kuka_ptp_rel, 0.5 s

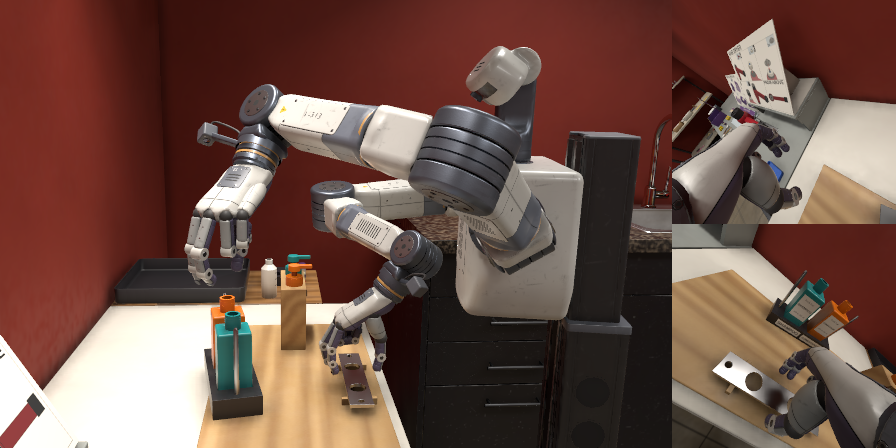R joints 85 -11 -100 116 -132 100 -65, 316 162 849, 0 0 -100, 98 21 0, 60, tips 15 9 125, 24 84 125, 6 84 125, -10 41 66, -21 39 59. L joints 146 62 -128 110 81 -106 105, 478 414 1088, 0 0 -100, -34 -94 0, 52, tips 15 -13 124, 24 -81 126, 7 -80 125, -10 -40 66, -21 -39 60. Torso joints 610. Base. Camera 233 1191 1317, 12 -97 -20, -99 -12 2

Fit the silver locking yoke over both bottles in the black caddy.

R: PTP_REL {A1 -1.56, A2 -0.22, A3 -0.77, A4 -0.09, A5 -2.39, A6 0.93, A7 -0.11}
R: GRIP(50.2)
R: SET_thumb({thumb_x -0.1, thumb_y 5.3, thumb_z 0.0})
R: SET_index({index_x -0.1, index_y -5.2, index_z 0.0})
R: SET_middle({middle_x 0.0, middle_y -5.1, middle_z -0.4})
L: PTP_REL {A1 0.04, A2 -0.08, A3 0.05, A4 -0.08, A5 0.07, A6 -0.06, A7 -0.05}
L: GRIP(51.9)
